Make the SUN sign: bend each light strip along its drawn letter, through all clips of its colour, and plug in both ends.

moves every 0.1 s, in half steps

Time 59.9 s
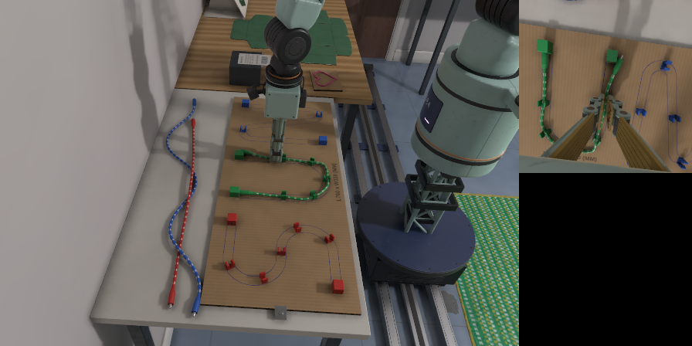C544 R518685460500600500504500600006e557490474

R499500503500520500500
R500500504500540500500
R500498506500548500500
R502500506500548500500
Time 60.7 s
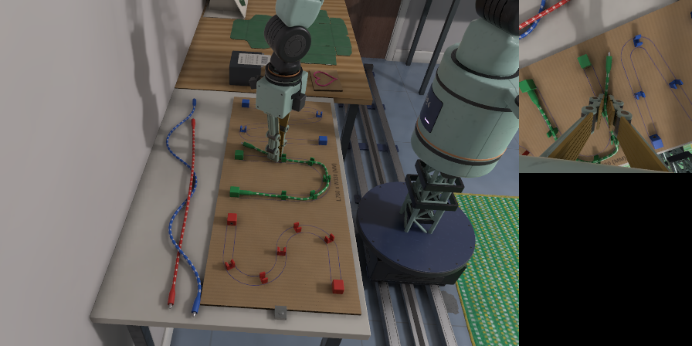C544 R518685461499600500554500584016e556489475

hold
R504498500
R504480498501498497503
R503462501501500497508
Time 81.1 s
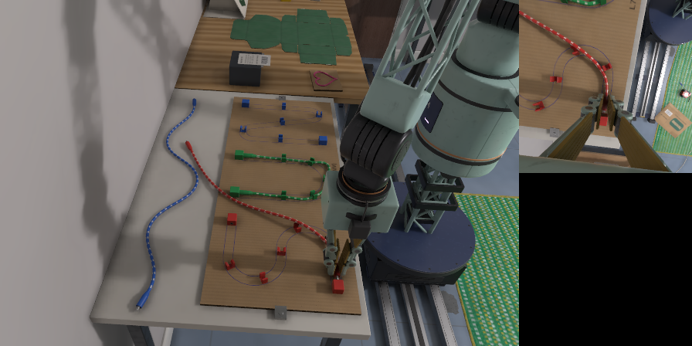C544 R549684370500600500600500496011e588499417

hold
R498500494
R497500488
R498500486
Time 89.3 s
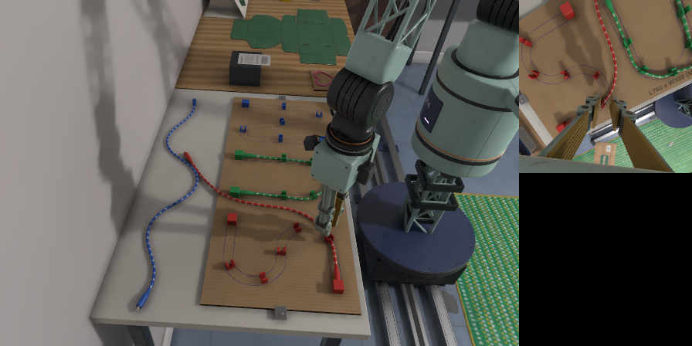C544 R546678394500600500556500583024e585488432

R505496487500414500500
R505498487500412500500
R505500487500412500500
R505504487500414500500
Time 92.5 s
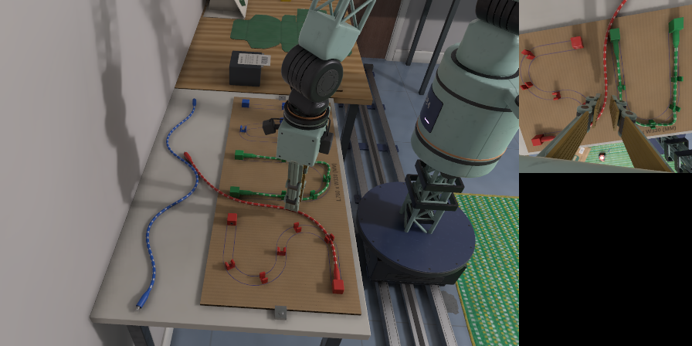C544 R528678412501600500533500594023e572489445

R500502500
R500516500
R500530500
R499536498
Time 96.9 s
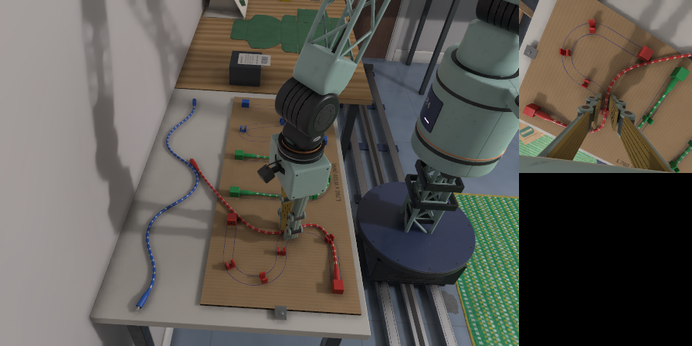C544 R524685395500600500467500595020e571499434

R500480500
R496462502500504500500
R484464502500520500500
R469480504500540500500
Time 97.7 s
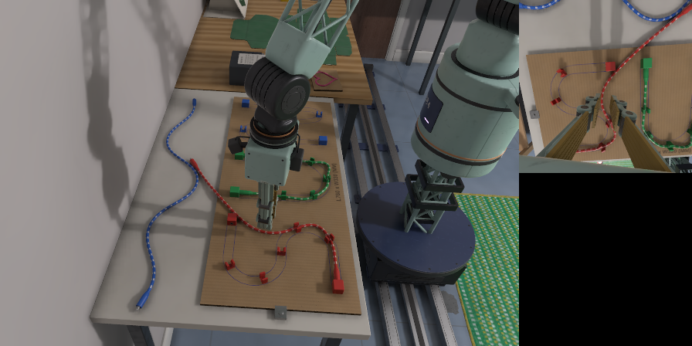C544 R509677397501600500532499595024e568499439

R444504506500570500500
R462506502499550503500
R481504501500526504500
hold
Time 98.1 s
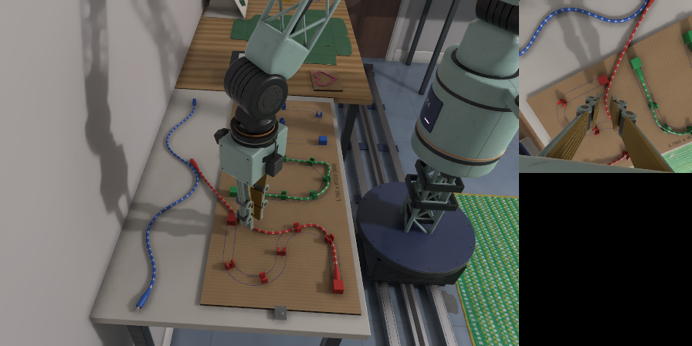C544 R502678397501600500560500580024e563503441

R500500500
hold
R501504502500500500500
R499518503
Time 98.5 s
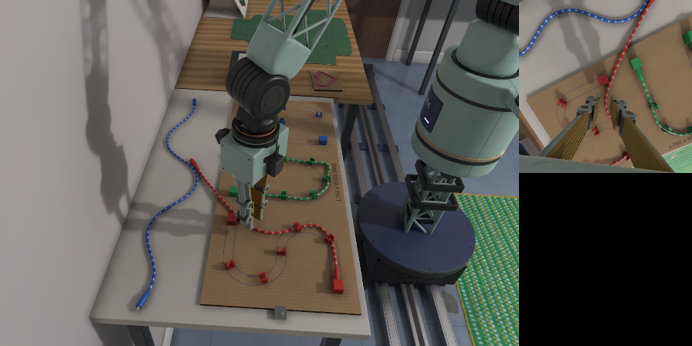C544 R502678398500600500560500580024e563502441

R498532505
R499534503
R500526500
R500514500
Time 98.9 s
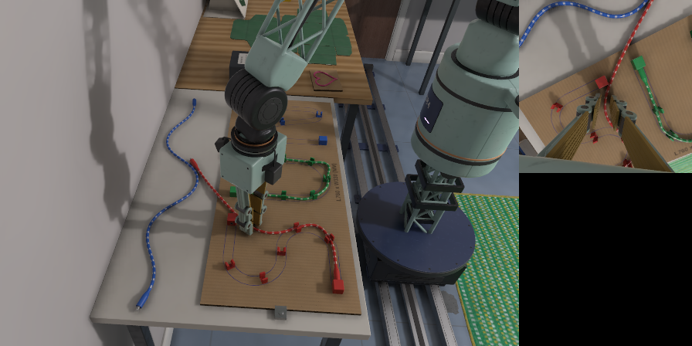C544 R502684398500600500560500580024e561506440

R500508500500500500477
hold
hold
hold
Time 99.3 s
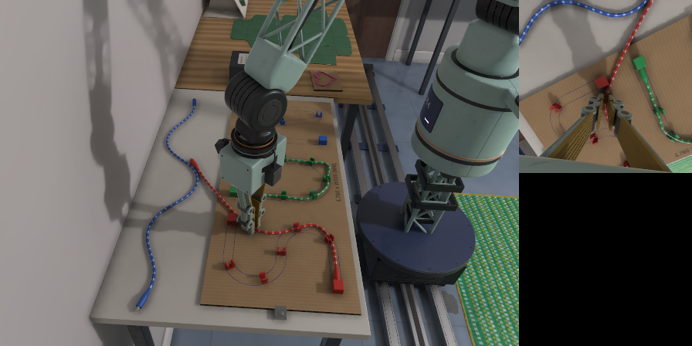C544 R502685398500600500560500580010e561507440

hold
hold
R500496500
R500482500
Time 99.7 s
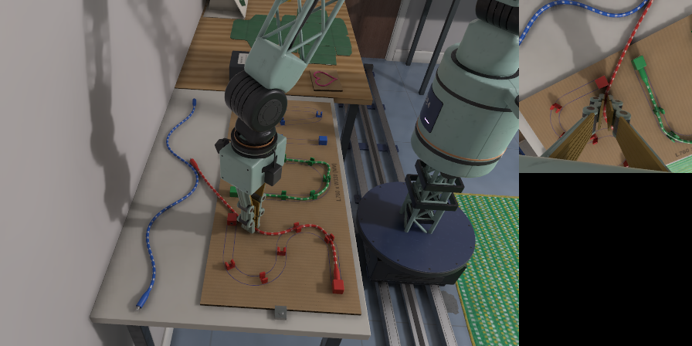C544 R502685398500600500560500580006e561507440

R502470499500496500500
R501474493500484500500
R501488482500470500500
R502498473500452500500
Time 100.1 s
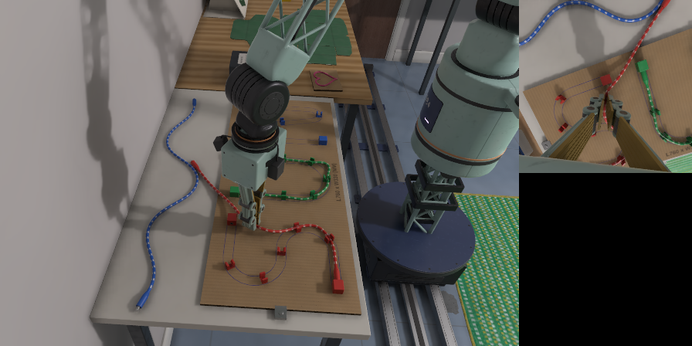C544 R502680396500600500547500588006e562504440

R504498466500438500500
R505498465500432500500
R507500465498432501500
R512500465498432501500
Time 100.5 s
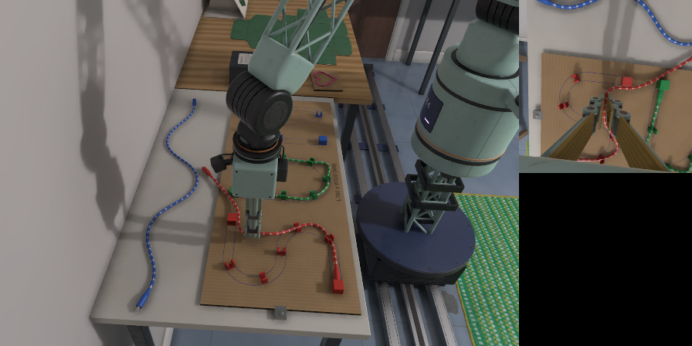C544 R503680389500600500500500600006e564506436

R514500466498432501500
R517500467498432501500
R518502471500430500500
R521500472500430500500
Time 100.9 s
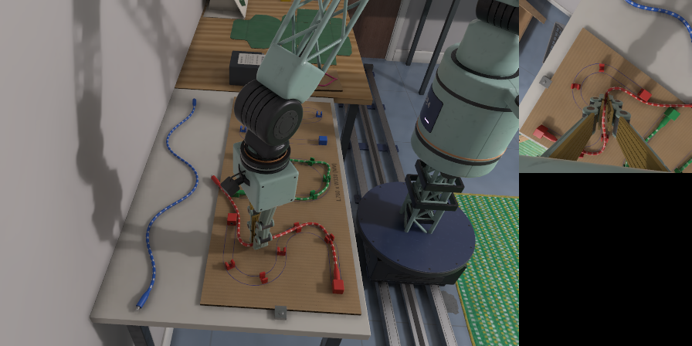C544 R507680382500600500452500588006e567506432

R521500472500432500500
R524500473499432498500
R524500475499432498500
R528500478500432500500
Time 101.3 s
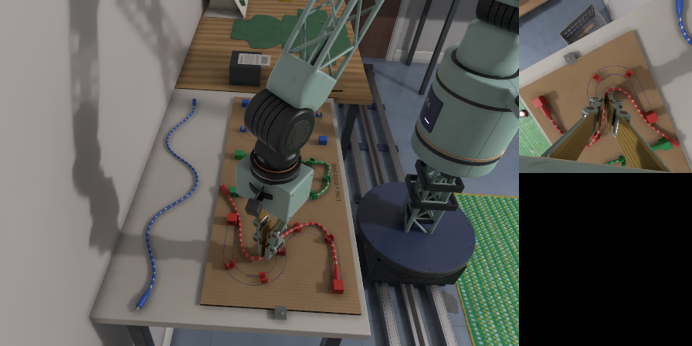C544 R512680377500600500416500555006e569507428

R528498480498430501500
R529498482498430501500
R528498484500434500500
R525500488500448500500
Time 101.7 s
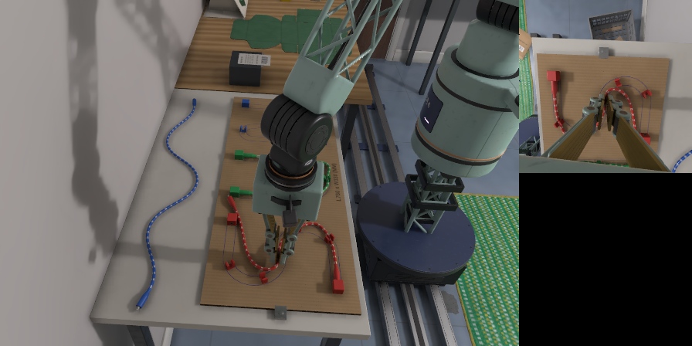C544 R518680373499600500400499510006e573505426

R519502492499462498500
R509510496499480498500
R504518498
R500522500
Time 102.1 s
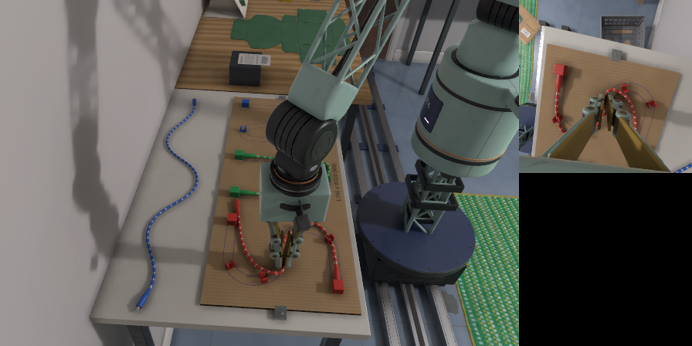C544 R520682373500600500400500497006e574506424

R499520503
R499514503500502500500
R499506503500506500500
R498500505500510500500
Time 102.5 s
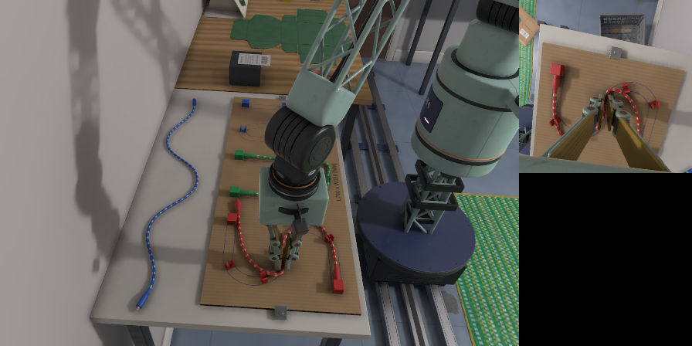C544 R519685373500600500400500500006e573508424

R499500507500512500500
hold
R499500503
hold
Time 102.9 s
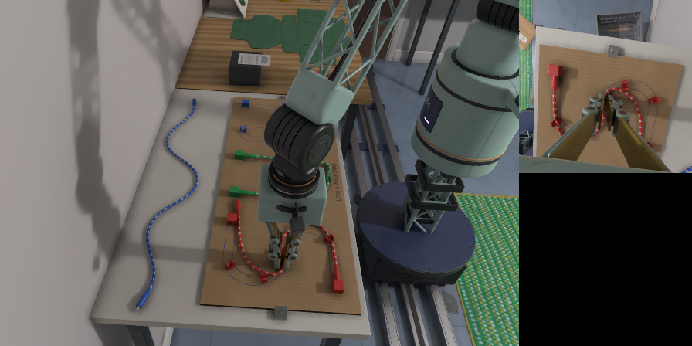C544 R519685374500600500400500504006e572508424

hold
hold
R501500502500500500514
hold
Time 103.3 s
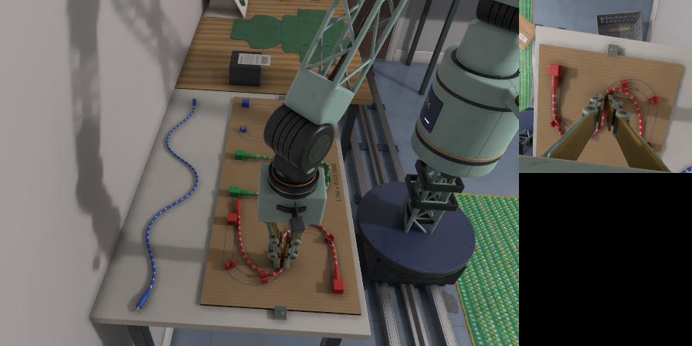C544 R519685374500600500400500504009e572508424

R500500500
hold
R500498500500500500503
R500480500
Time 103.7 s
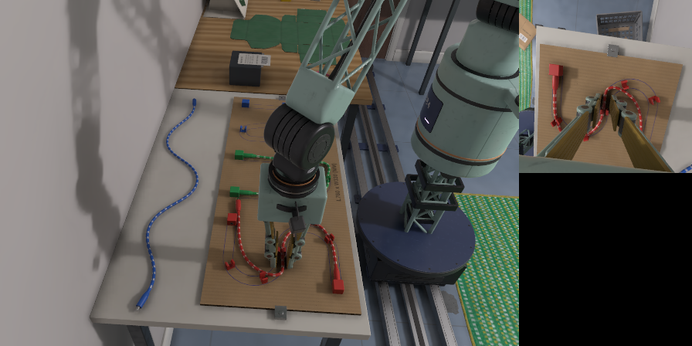C544 R519684374500600500400500504023e572507424

R497464499500496500500
R490464497500484500500
R479480496500466500500
R464490491500444500500
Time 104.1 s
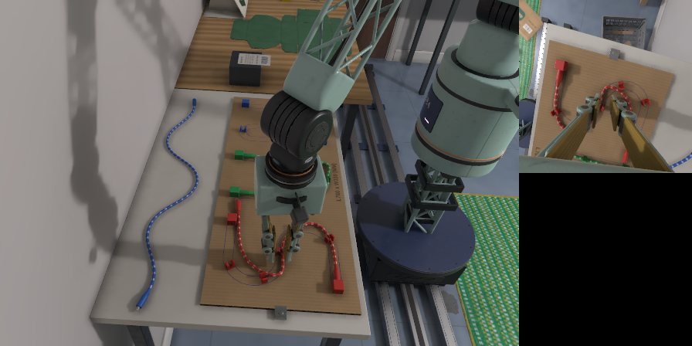C544 R516678373500600500401500487023e573504426

R454490488500430500500
R452494487500424500500
R454500488500426500500
R461504490501438502500
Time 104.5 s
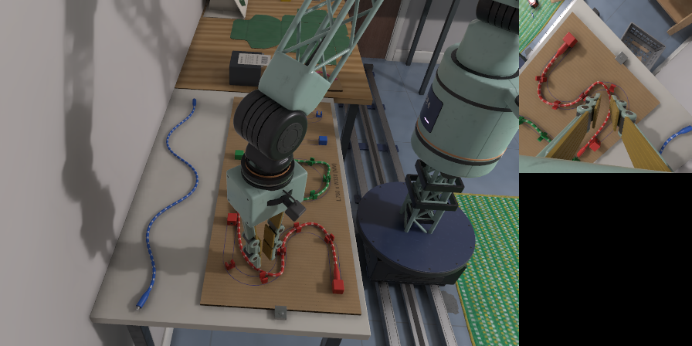C544 R507677371501600500421501439023e569509426

R472506494499456503500
R486504497499478503500
hold
hold
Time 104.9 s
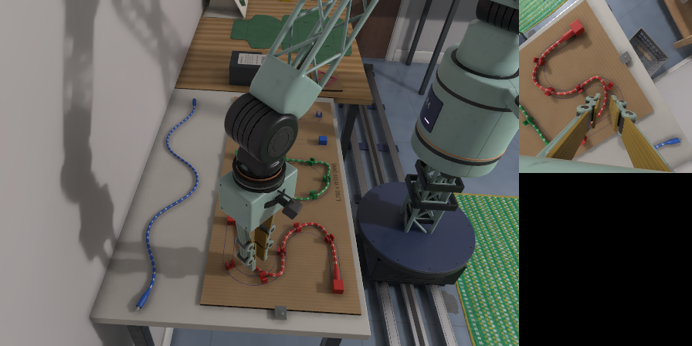C544 R504678370500600500430501428023e567511426

hold
R500516500500496500500
R500530500500492500500
R500536500
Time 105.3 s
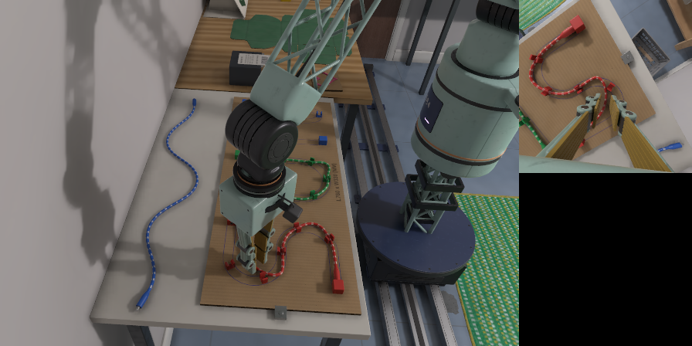C544 R504682370500600500433501426023e567513425

R500526500
R500514500
R500508500500498500477
hold
